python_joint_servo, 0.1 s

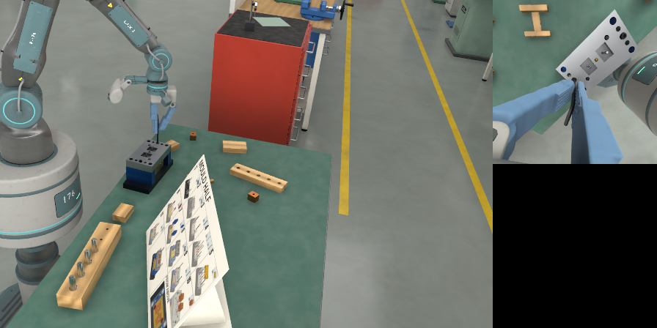R joints -33 13 126 -2 41 -83, 371 218 150, 0 -2 -100, -89 -46 1, 4. Torso joints 195. Base. Camera 906 -1093 924, -14 83 -53, 97 23 11
arm.servo_j([-0.581, 0.229, 2.202, -0.032, 0.719, -1.447])
arm.gripper.move(0.004)
torso.move(0.195)
base.move(0.000, 0.000, 0.000)

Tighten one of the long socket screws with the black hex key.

arm.servo_j([-0.585, 0.226, 2.207, -0.038, 0.711, -1.256])
arm.gripper.move(0.000)
